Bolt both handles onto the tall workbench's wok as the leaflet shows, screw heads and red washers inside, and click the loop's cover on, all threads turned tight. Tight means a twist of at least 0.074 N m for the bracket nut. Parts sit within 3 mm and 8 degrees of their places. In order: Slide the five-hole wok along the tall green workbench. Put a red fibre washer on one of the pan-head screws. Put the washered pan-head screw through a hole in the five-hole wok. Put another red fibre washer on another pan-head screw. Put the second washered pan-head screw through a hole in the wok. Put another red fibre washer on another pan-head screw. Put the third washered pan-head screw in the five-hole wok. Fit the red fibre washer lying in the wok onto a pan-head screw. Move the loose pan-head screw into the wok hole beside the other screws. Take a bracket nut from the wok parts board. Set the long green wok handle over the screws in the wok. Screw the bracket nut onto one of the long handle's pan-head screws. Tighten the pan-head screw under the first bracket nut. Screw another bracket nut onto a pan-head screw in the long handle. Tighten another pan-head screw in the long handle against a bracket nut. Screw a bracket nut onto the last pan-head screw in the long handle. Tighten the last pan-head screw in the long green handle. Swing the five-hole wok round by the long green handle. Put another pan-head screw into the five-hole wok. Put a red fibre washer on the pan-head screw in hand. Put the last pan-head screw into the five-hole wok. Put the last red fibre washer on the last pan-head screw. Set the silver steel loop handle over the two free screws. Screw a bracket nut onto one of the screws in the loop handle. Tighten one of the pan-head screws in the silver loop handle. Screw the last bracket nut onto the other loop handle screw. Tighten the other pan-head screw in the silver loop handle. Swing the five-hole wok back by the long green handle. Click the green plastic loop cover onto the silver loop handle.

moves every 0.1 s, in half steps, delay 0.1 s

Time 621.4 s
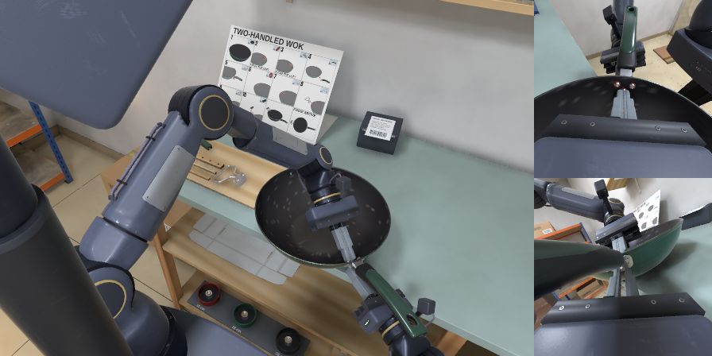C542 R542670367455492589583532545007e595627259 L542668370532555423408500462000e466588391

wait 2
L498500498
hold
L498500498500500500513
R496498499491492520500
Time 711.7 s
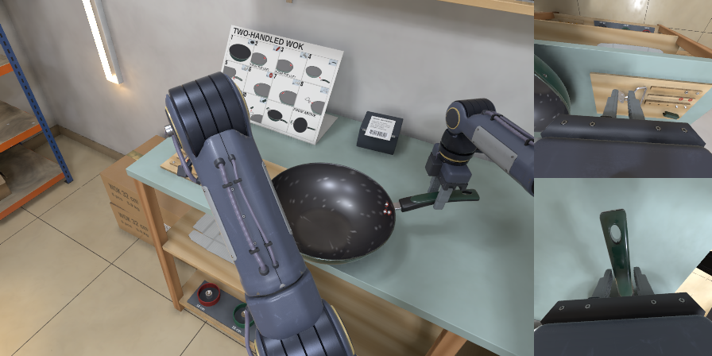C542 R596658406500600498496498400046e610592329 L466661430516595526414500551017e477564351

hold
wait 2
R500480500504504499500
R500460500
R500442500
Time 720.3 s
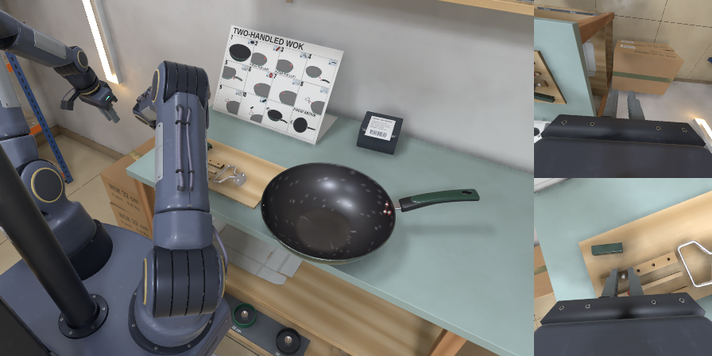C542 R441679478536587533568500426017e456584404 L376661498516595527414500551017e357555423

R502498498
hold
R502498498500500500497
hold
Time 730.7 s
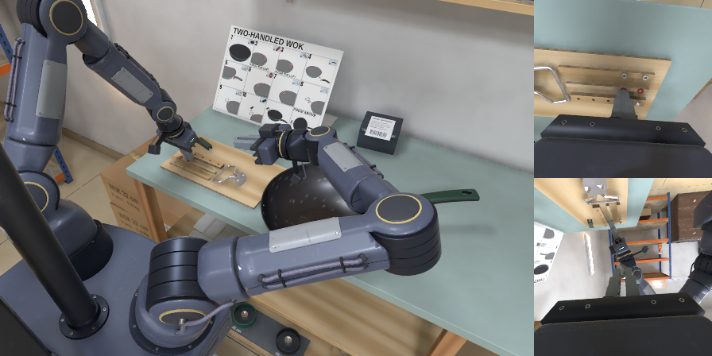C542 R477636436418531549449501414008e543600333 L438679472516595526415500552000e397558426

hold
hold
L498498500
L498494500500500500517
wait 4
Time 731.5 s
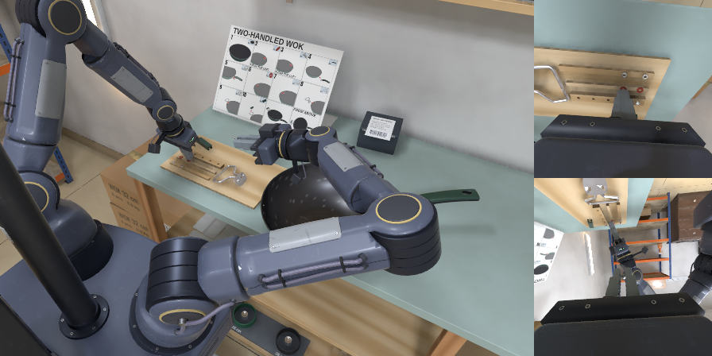C542 R477636436418531549449501414008e543600333 L438678472516595526415500552000e397557426

hold
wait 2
L500502498
L500506498
hold
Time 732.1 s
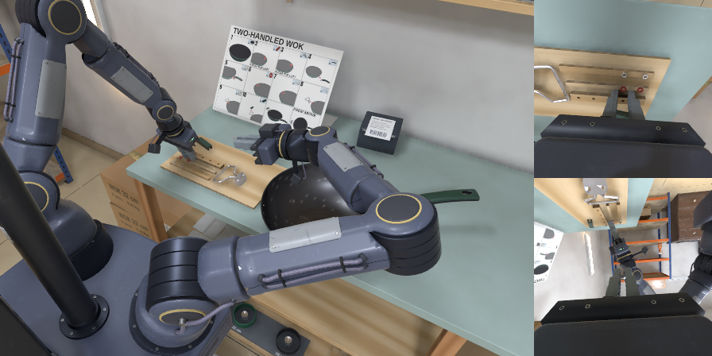C542 R477636436418531549449501414008e543600333 L438679472516595526415500552017e397557426

L498502500
hold
hold
L498500498
hold
hold
L498500498500500500497
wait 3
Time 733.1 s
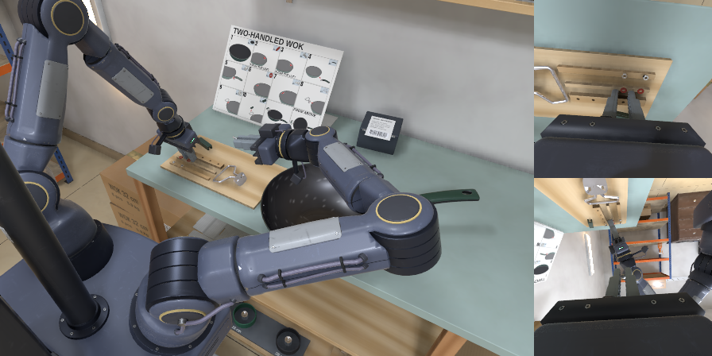C542 R477636436418531549449501414008e543600333 L438679472516595526415500552017e398558426

hold
L498500498500500500497
hold
L498500500500500500497
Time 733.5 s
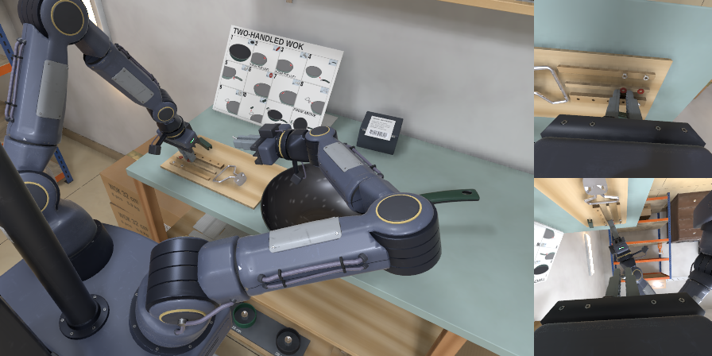C542 R477636436418531549449501414008e543600333 L438679472516595526415500552011e398558426

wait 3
L498500498
hold
hold
R485494507 L498494498
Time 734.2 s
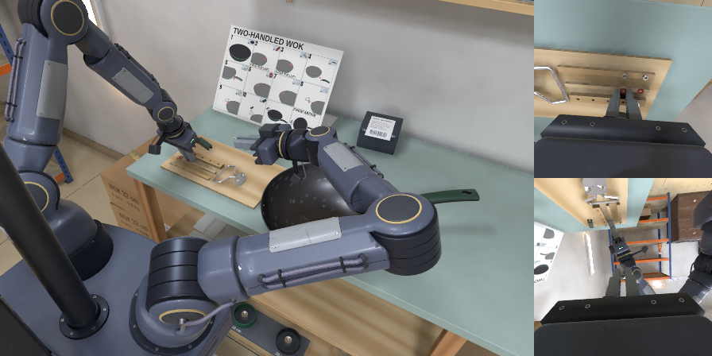C542 R477636436418531549449501414008e543600333 L438679472516595526415500552011e398558427

R474492513 L498484498
R468490516 L500470500
R476492512498500502500 L500458500500500498500
R485494507 L501448496497496496500
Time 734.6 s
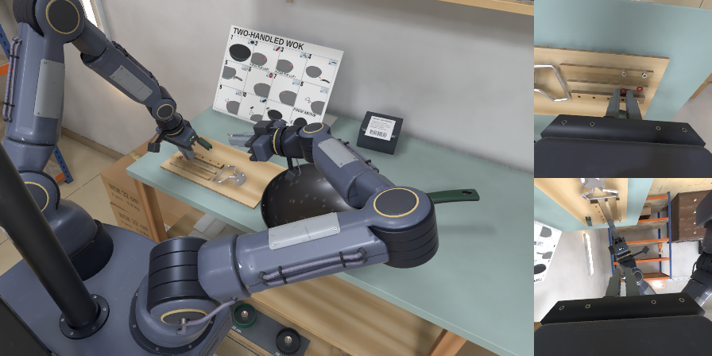C542 R474635438418531549449501414008e543599336 L438677472516595526415500552011e396557425

R494498501500500500500 L504442491492490491500
L511448484483478483500
R498498498 L515458479473468476500
L518464476467464473500
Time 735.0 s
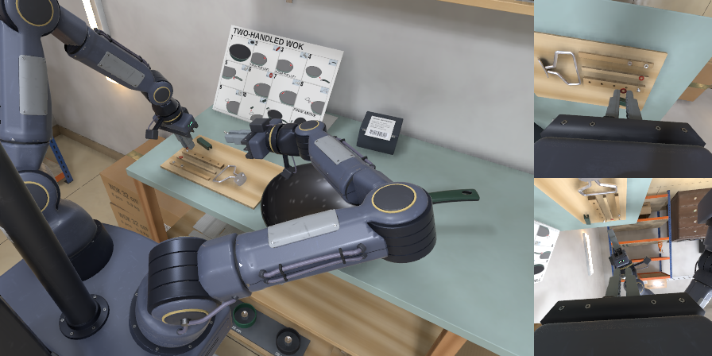C542 R472635439418530548449500414008e542599337 L439666471520595522411508546011e386553422

L520466474464462472500
L519468472461460475500
L521466472459460475500
L521466472459464477500
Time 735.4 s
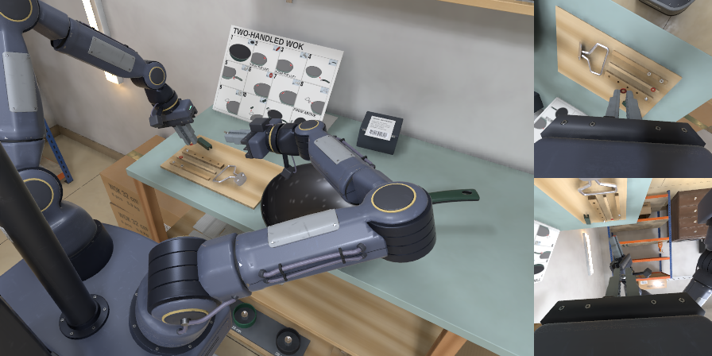C542 R472634439418530548449500414008e542599337 L443659466534594506407533515011e378553423

L519464470458464479500
L519464472454464482500
L519464472452464484500
L519464472452466484500
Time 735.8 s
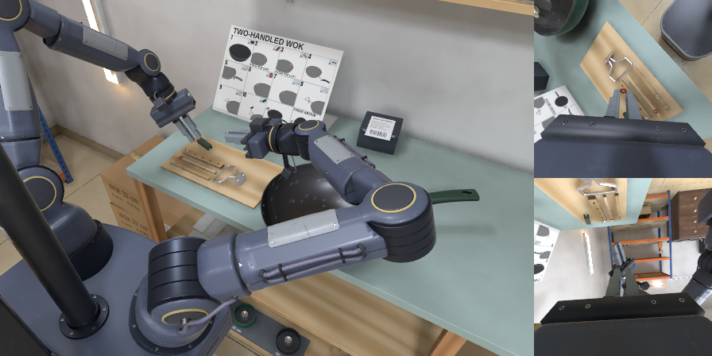C542 R472634439418530548449500414008e542599337 L448652460549587490414546478011e373553424

L519464472451466486500
L519464472451468488500
L519462472449470489500
L517462472448472491500
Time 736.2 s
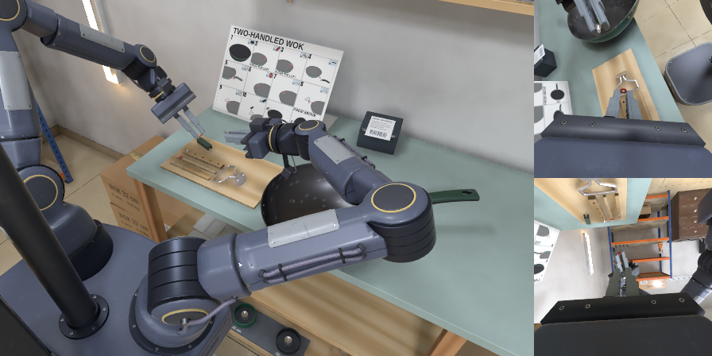C542 R472634439418530548449500414008e542599337 L452645455561575475428540444011e371554425

L518462474446474491500
L520462474446478493500
L520466474448480495500
L522476474461486497500
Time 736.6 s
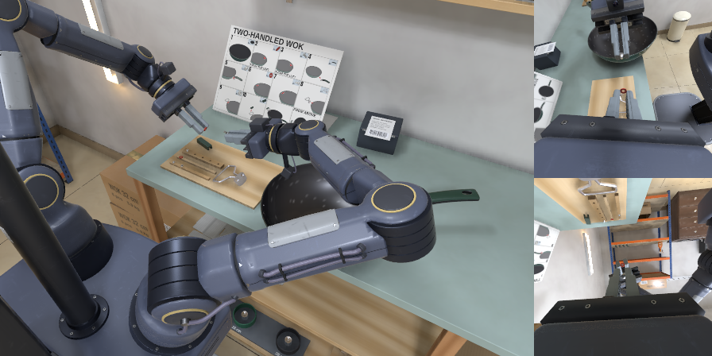C542 R472634439418530548449500414008e542599337 L456637450571559462443517420011e370555427

L526486473473490499500
L532496474486494499500
L534502476
L529506481
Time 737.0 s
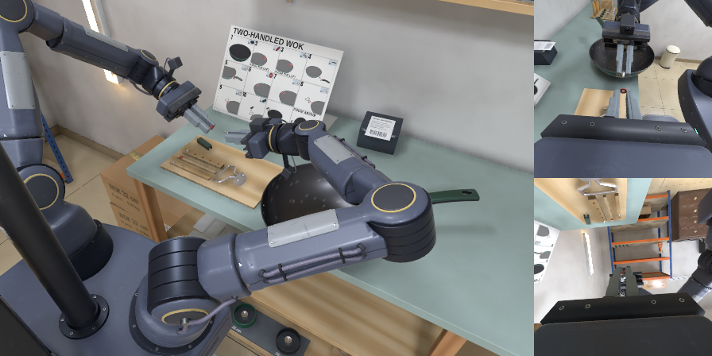C542 R472634439418530548449500414008e542599337 L462634445575549456450500414011e372556429

L520504486
L508502490
hold
L498498498
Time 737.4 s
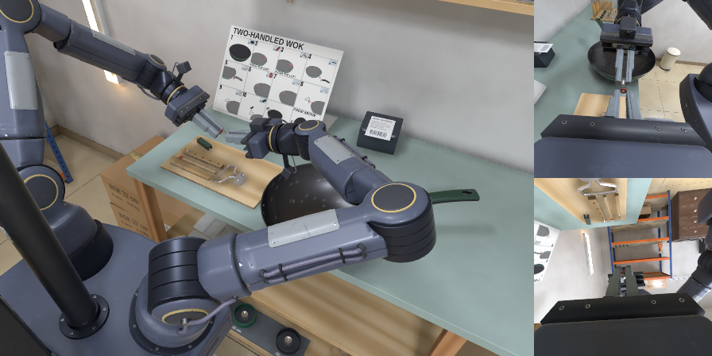C542 R472634439418530548449500414008e542599337 L467635442575549456450500414011e374557430

hold
hold
L502496498
L504492499
L506490497
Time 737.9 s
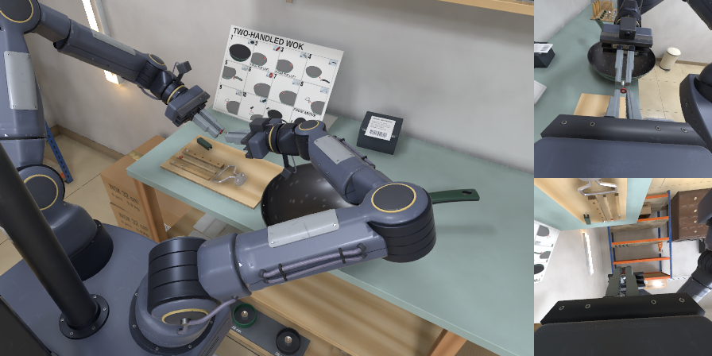C542 R472634439418530548449500414008e542599337 L467634442575549456450500414011e374557430

L504492497
L504496497
L502500498
hold
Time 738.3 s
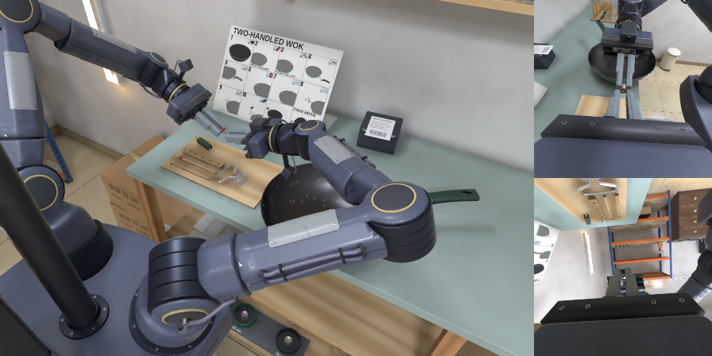C542 R472634439418530548449500414008e542599337 L468633442575549456450500414011e375556429

L499500496
hold
L499498496
hold
L500498498
hold
L502500498
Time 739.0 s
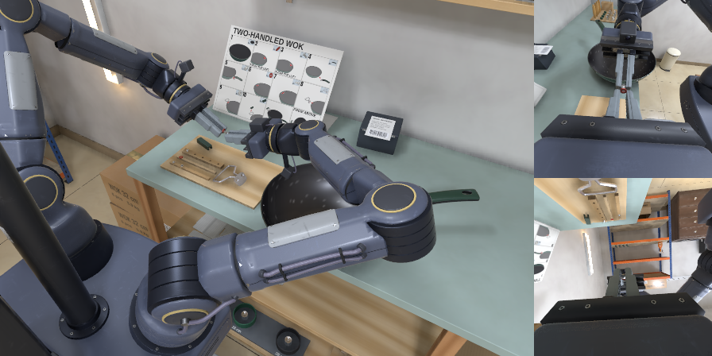C542 R472634439418530548449500414008e542599337 L469634441575549456450500414011e375556429

hold
hold
L500500498
L501500496
hold
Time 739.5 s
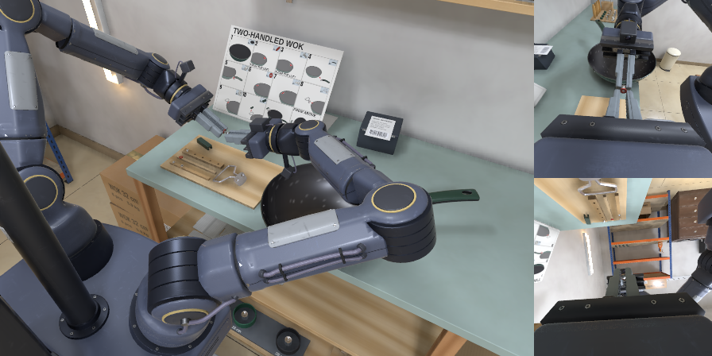C542 R472634439418530548449500414008e542599337 L469634441575549456450500414011e375557430

L501498496
L503500495
L503500495
L503500495
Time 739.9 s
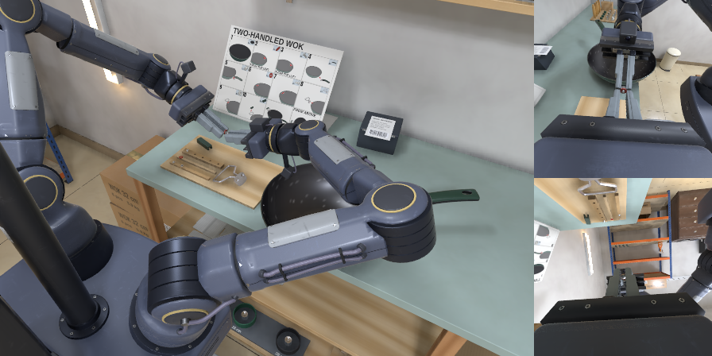C542 R472634439418530548449500414008e542599337 L470634440575549456450500414011e376557430

hold
hold
hold
L498498498500500500507
hold
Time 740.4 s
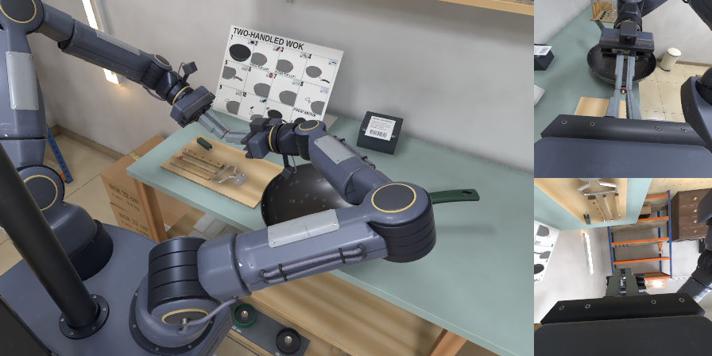C542 R472634439418530548449500414008e542599337 L470634440575549456450500414011e376557430

hold
hold
L498500500
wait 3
L491496504
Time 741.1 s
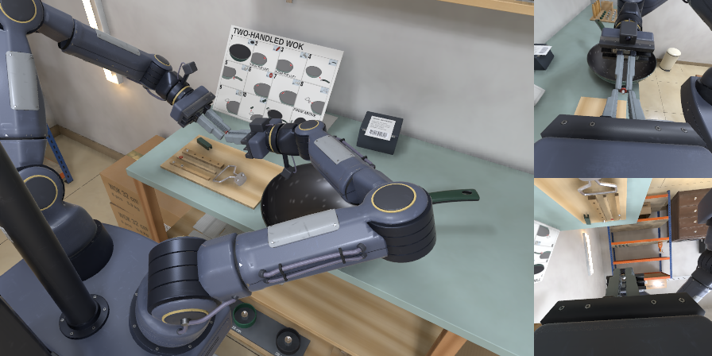C542 R472634439418530548449500414008e542599337 L470634440575549456450500414018e376557430

L481494507
L472492515
L465494519504502501500
L450502529516508501500
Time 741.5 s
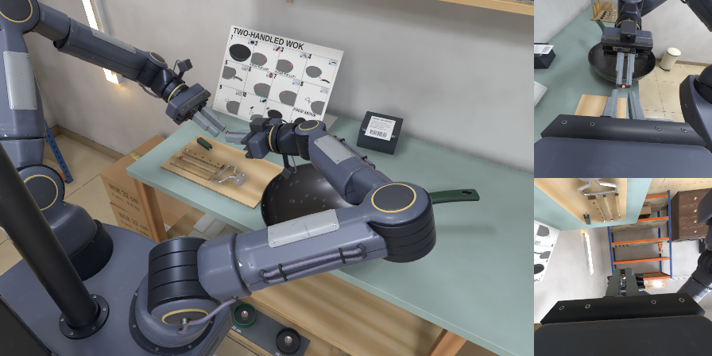C542 R472634439418530548449500414008e542599337 L467633443575549456450500414018e374556429

R501500496500498498500 L432512539531512501500
R518512476499488492500 L416522552545518502500
R539524454497478484500 L403530558554522505500
R559534434494466481500 L399532561556526506500
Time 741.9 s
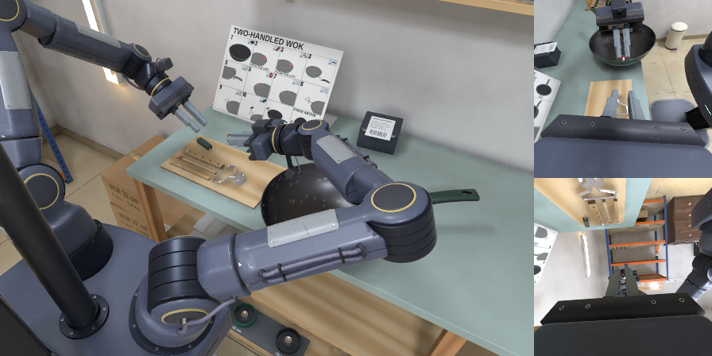C542 R474636436417534544454501411008e542598337 L452636451570560462441520421018e369555426

R571538422494458479500 L397532561556528508500
R578542415494452481500 L398532563555532510500
R574540416495452485500 L399532561553532511500
R567540423493456485500 L397532561553534513500
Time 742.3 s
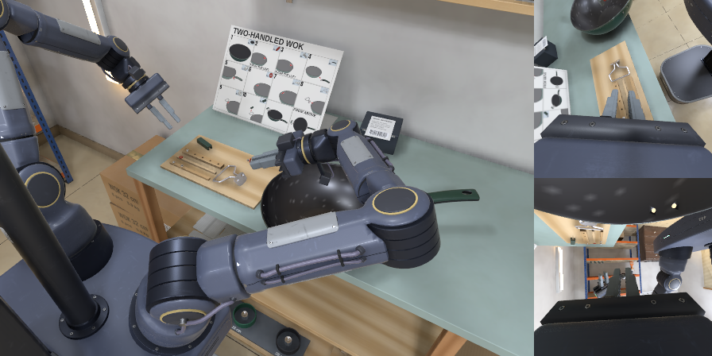C542 R489644421413546517482503402008e542598334 L431643464560576476426542448018e364554423

R553538436495462483500 L397530561551534515500
R529536458495474474500 L397530561550536517500
R509532480498486468500 L396530563548538520500
R493528493499496462500 L396530563547540522500
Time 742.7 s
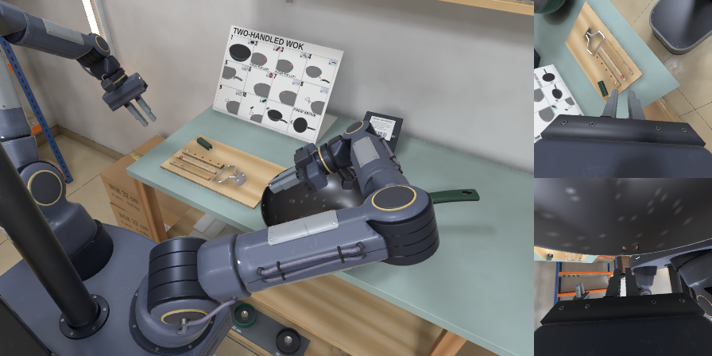C542 R499652410419559497504500400008e542598336 L410650477547588492412545485018e360553421

R491528496499500462500 L394530564545540524500
R491522497500500467500 L396528563543540525500
R494514499500500478500 L396528563539540527500
R496506499502500487500 L399526561538540528500
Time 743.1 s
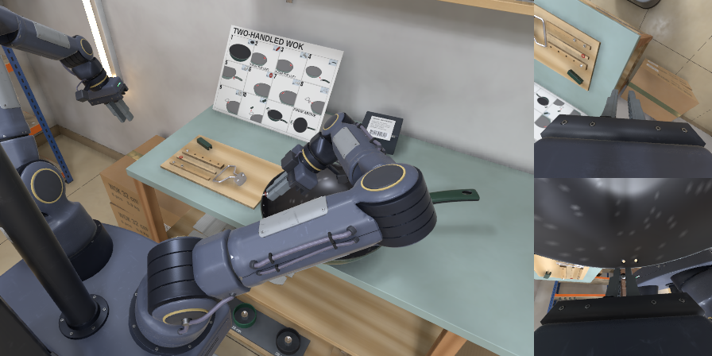C542 R497657409436576496505499400008e539589337 L388656490532594510407529523018e357554422

L403524558536540530500
L423518546529532525500
L445514534520522519500
L473506517510510508500
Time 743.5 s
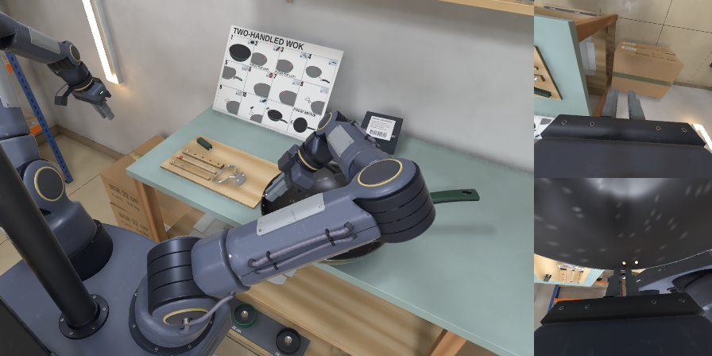C542 R497658409439579497505500400008e537587337 L370661501518595524413504550018e355557425

hold
hold
hold
hold
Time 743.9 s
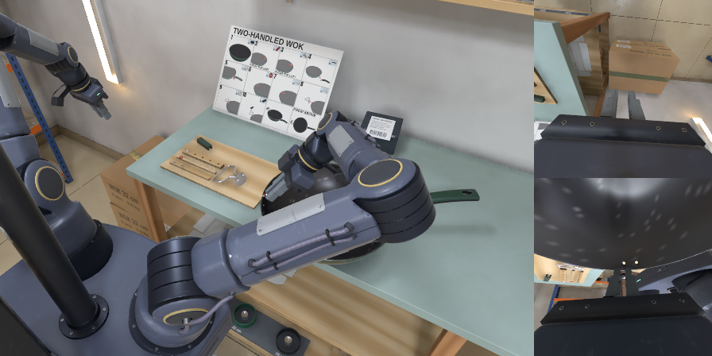C542 R497658409438579497505500400008e537587337 L368661503516595526415500552018e354557425

hold
L502500498
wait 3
R504510497
R507520495498502500500
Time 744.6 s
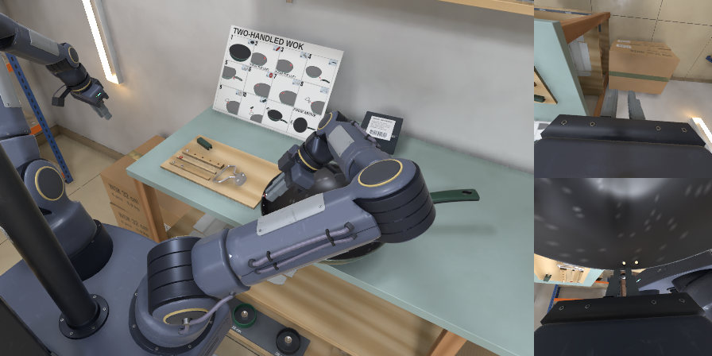C542 R497658409438579497505500400008e537587337 L368662503516595526415500552018e354557425

R511526494498504500500 L500498498
R509528494500506500500
R505520495
R501512496
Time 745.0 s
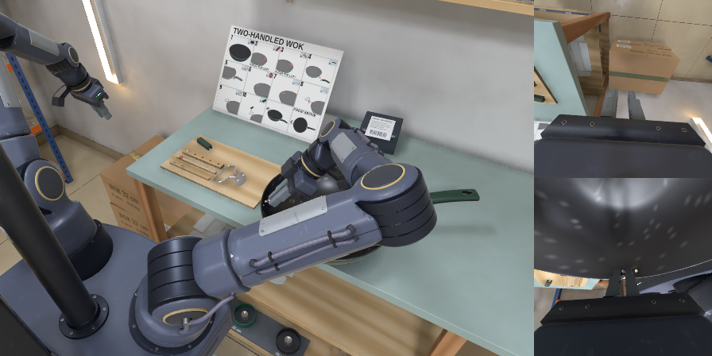C542 R499663409438579498502499400008e539590337 L368662503516595526415500552018e354557425

hold
hold
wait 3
R500498498
hold
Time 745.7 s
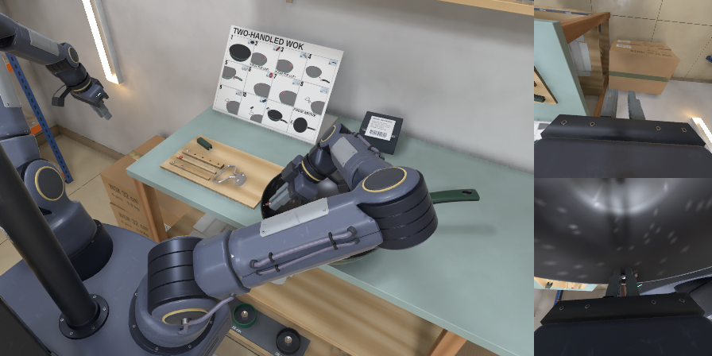C542 R499665408438579498502499400008e539590336 L368661503516595526415500552018e354557425

hold
hold
R498498498
R496498499
R496500499
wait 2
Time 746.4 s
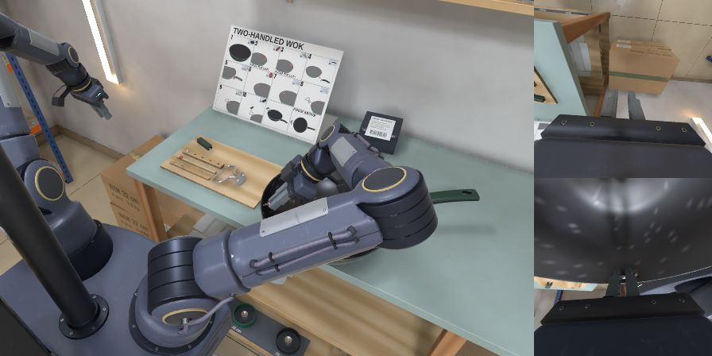C542 R499665409438579498502499400008e539590336 L368661503516595526415500552018e354557425

R498500498
R497500496
hold
R497498496
R496498499
R496500499
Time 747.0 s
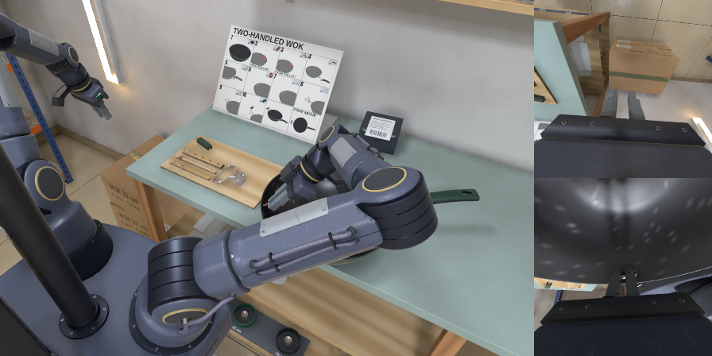C542 R498665408438579498502499400008e539590336 L368661503516595526415500552018e354557425

R494502499
R492502499
R489502498
R489502498
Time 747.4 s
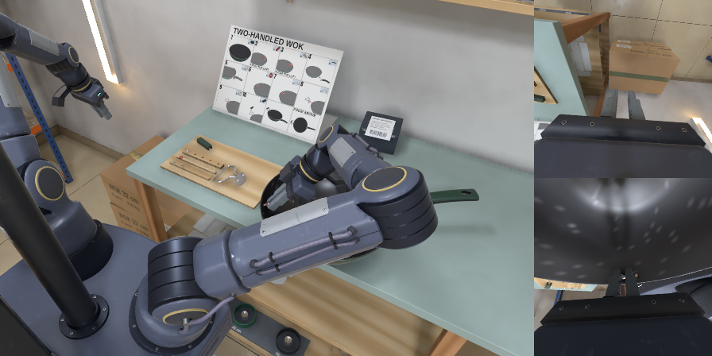C542 R498665409438579498502499400008e539590336 L369661503516595526415500552018e354557425

hold
hold
hold
R500498498500500500505
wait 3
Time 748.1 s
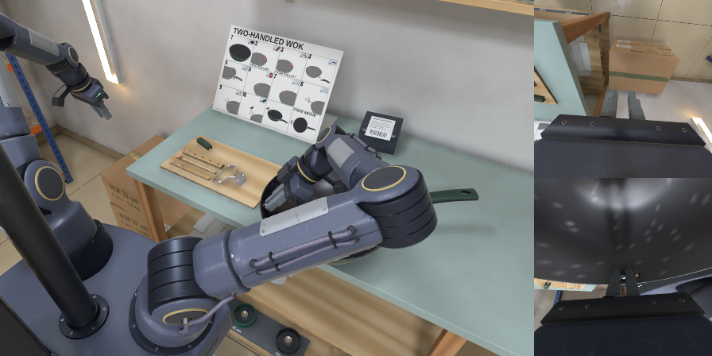C542 R497665408438579498502499400008e539590337 L368661503516595526415500552018e354557425

hold
hold
R502498498
R506498499
R510498498
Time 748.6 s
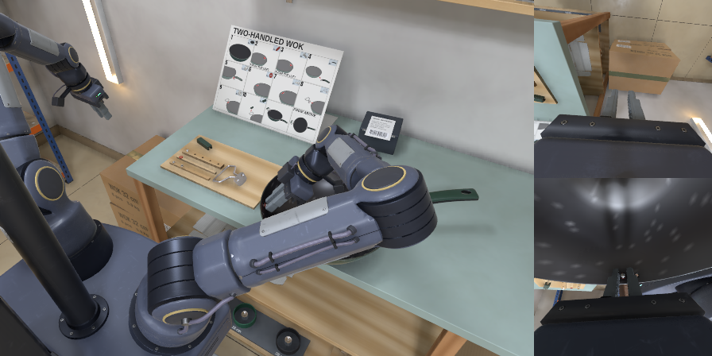C542 R497665408438579498502499400013e539590337 L368661503516595526415500552018e354557425

R510500498
R508502497
hold
R502500498
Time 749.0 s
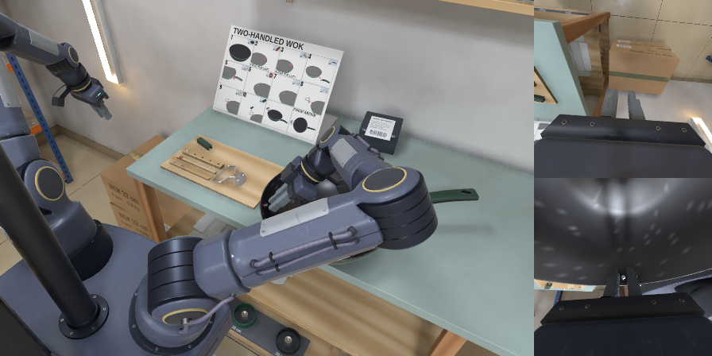C542 R499665408438579498502499400013e539591336 L368661503516595526415500552018e354557425

R500498500500500498497
hold
R500500498500500500497
R500500498500500500497
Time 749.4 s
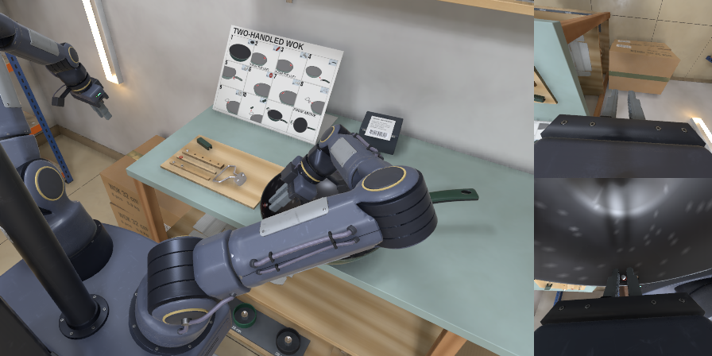C542 R499665408439579498502499400010e539590337 L368661503516595526415500552018e354557425

R500498498500500500497
hold
hold
hold
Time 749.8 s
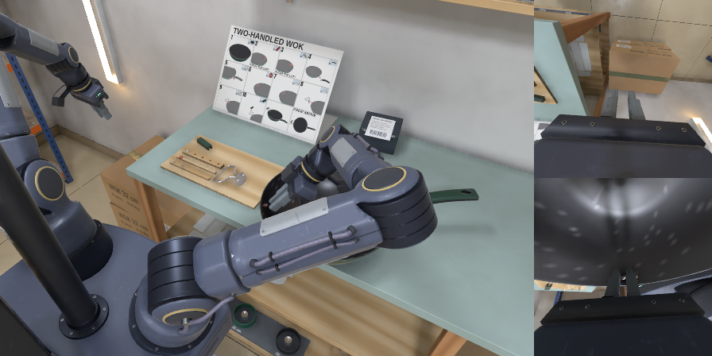C542 R499665408439579498502499400005e539590337 L368661503516595526415500552018e354557425

hold
R496502499
R491502497
R491502497
R494498499
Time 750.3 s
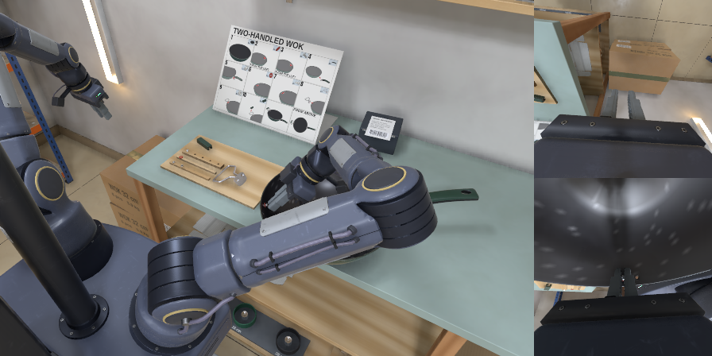C542 R498666408439579498502499400004e539591337 L368661503516595526415500552018e354557425

R494498499
hold
R497498496
hold
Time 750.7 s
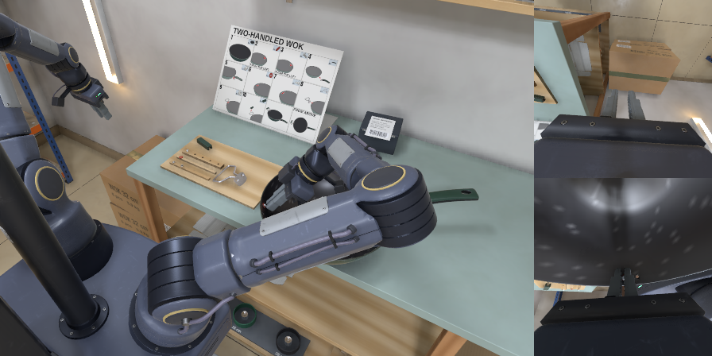C542 R497666409439579498502499400004e539590337 L368661503516595526415500552018e354557425

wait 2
R498498498
hold
R498500498
R498500498
hold
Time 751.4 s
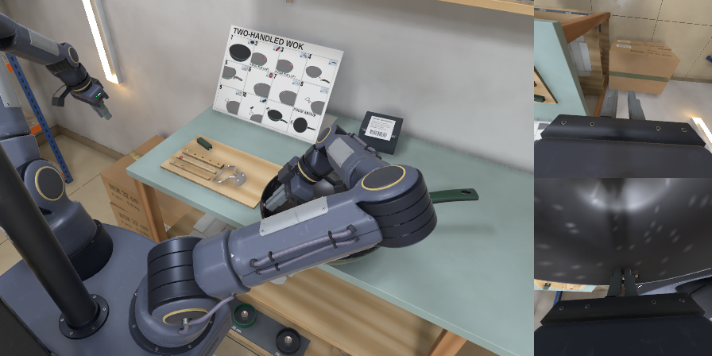C542 R497666408439579498502499400004e539590337 L368661503516595526415500552018e354557425

hold
hold
R496500499
hold
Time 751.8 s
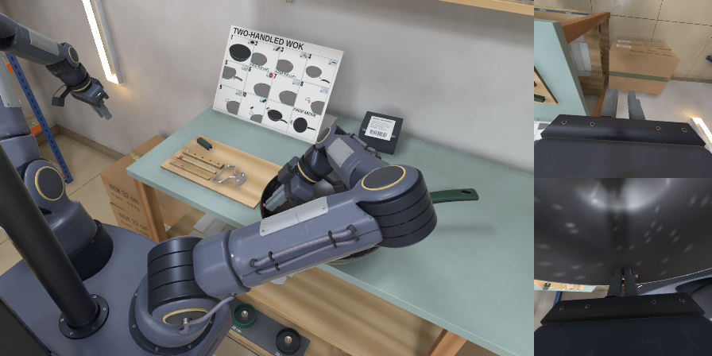C542 R497666408439579498502499400004e539590337 L368661503516595526415500552018e354557425

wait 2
R504496499
R510490498500500500512 L498498498500502500500
R518476499
R524460498
